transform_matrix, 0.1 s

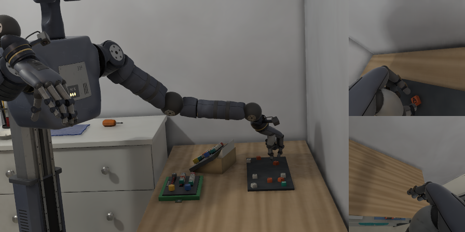R 435 -428 442, 0 0 -100, 100 0 0, 96, tips 15 -12 123, 21 106 124, 4 106 125, -13 107 122, -28 104 102. L 510 677 45, 0 0 -100, -36 -93 0, 11, tips 15 -28 125, 16 -65 126, 6 -43 74, -10 -40 66, -22 -39 59. Base. Camera 1296 -1282 675, -53 83 -21, 85 52 -7
right matrix: 0.000 1.000 0.000 0.435 1.000 0.000 0.000 -0.428 0.000 0.000 -1.000 0.442; gripper: 0.096; thumb: 0.015 -0.012 0.123; index: 0.021 0.106 0.124; middle: 0.004 0.106 0.125; ring: -0.013 0.107 0.122; little: -0.028 0.104 0.102
left matrix: 0.934 -0.357 -0.002 0.510 -0.357 -0.934 -0.004 0.677 0.000 0.005 -1.000 0.045; gripper: 0.011; thumb: 0.015 -0.028 0.125; index: 0.016 -0.065 0.126; middle: 0.006 -0.043 0.074; ring: -0.010 -0.040 0.066; little: -0.022 -0.039 0.059
base: 0.000 0.000 0.000

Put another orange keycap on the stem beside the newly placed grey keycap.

right matrix: 0.000 1.000 0.000 0.436 1.000 0.000 0.000 -0.427 0.000 0.000 -1.000 0.442
left matrix: 0.933 -0.359 -0.004 0.511 -0.359 -0.933 -0.002 0.677 -0.004 0.003 -1.000 0.045; thumb: 0.015 -0.028 0.124; index: 0.015 -0.065 0.126; little: -0.021 -0.039 0.059
